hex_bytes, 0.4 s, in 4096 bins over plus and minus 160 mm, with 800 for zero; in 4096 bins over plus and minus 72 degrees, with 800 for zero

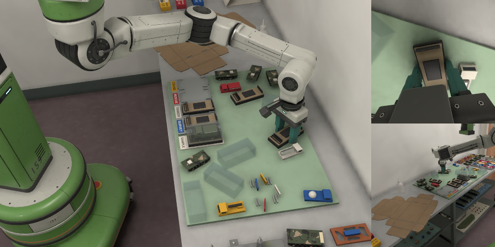R 245 910 833, 0 100 0, 57 0 -82, 48. Base. Camera 935, -6 71 70, 100 8 0

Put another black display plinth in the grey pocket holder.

7D276C73E8007FF81D97D800800800
